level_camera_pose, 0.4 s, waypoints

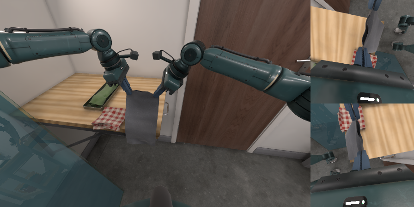R 7 275 418, -50 83 22, 14 -17 97, 3. L -111 273 436, 30 95 12, -15 17 -97, 3. Base. Head 2 38. Camera 1261, 0 61 79, 100 0 0
R502569354450583522514483597003 L472568359530595512485517403003 B500500500 E500500

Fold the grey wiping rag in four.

R503571362450584522514483597003 L474571367529595512485517403003
